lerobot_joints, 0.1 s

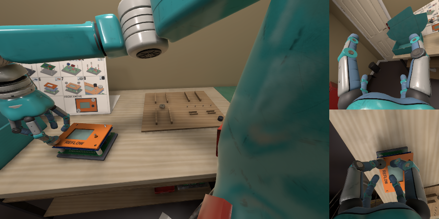R joints 65 17 -61 65 62 -87 170, 520 -63 103, 3 0 -100, -41 -91 -1, 39, tips 0 -26 123, 26 0 123, 0 26 123, -26 0 123. L joints -61 73 37 143 -62 -10 -123, 344 407 368, 95 -31 -7, -29 -94 17, 126, tips 0 73 123, 73 0 123, 0 -73 123, -73 0 123. Torso joints 484. Base. Head -55 36. Camera 126 -71 343, 46 -66 -59, -82 -57 0
{"right_j1.pos": 65.4, "right_j2.pos": 16.6, "right_j3.pos": -61.0, "right_j4.pos": 64.6, "right_j5.pos": 62.3, "right_j6.pos": -87.3, "right_j7.pos": 169.7, "right_grip.pos": 31, "right_thumb_x.pos": 0.0, "right_thumb_y.pos": -26.5, "right_thumb_z.pos": 123.3, "right_index_x.pos": 26.2, "right_index_y.pos": 0.0, "right_index_z.pos": 123.1, "right_middle_x.pos": 0.0, "right_middle_y.pos": 25.7, "right_middle_z.pos": 122.6, "right_ring_x.pos": -25.7, "right_ring_y.pos": 0.0, "right_ring_z.pos": 123.0, "left_j1.pos": -61.0, "left_j2.pos": 72.6, "left_j3.pos": 37.4, "left_j4.pos": 142.8, "left_j5.pos": -62.5, "left_j6.pos": -10.0, "left_j7.pos": -123.2, "left_grip.pos": 100, "left_thumb_x.pos": 0.0, "left_thumb_y.pos": 72.7, "left_thumb_z.pos": 123.1, "left_index_x.pos": 72.8, "left_index_y.pos": 0.0, "left_index_z.pos": 123.1, "left_middle_x.pos": 0.0, "left_middle_y.pos": -72.8, "left_middle_z.pos": 123.1, "left_ring_x.pos": -72.8, "left_ring_y.pos": 0.0, "left_ring_z.pos": 123.1, "t1.pos": 484.1, "forward.pos": 0.0, "left.pos": 0.0, "turn_left.pos": 0.0, "pan.pos": -54.9, "tilt.pos": 36.1}

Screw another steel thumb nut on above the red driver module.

{"right_j1.pos": 62.3, "right_j2.pos": 26.3, "right_j3.pos": -61.3, "right_j4.pos": 79.8, "right_j5.pos": 61.4, "right_j6.pos": -86.3, "right_j7.pos": 161.0, "right_grip.pos": 31, "right_thumb_x.pos": 0.0, "right_thumb_y.pos": -26.8, "right_thumb_z.pos": 123.0, "right_index_x.pos": 25.9, "right_index_y.pos": 0.0, "right_index_z.pos": 122.3, "right_middle_x.pos": 0.0, "right_middle_y.pos": 25.5, "right_middle_z.pos": 122.6, "right_ring_x.pos": -25.3, "right_ring_y.pos": 0.0, "right_ring_z.pos": 122.7, "left_j1.pos": -61.0, "left_j2.pos": 72.6, "left_j3.pos": 37.5, "left_j4.pos": 142.9, "left_j5.pos": -62.4, "left_j6.pos": -10.1, "left_j7.pos": -123.2, "left_grip.pos": 100, "left_thumb_x.pos": 0.0, "left_thumb_y.pos": 72.7, "left_thumb_z.pos": 123.1, "left_index_x.pos": 72.8, "left_index_y.pos": 0.0, "left_index_z.pos": 123.1, "left_middle_x.pos": 0.0, "left_middle_y.pos": -72.8, "left_middle_z.pos": 123.1, "left_ring_x.pos": -72.8, "left_ring_y.pos": 0.0, "left_ring_z.pos": 123.1, "t1.pos": 484.1, "forward.pos": 0.0, "left.pos": 0.0, "turn_left.pos": 0.0, "pan.pos": -54.9, "tilt.pos": 36.1}
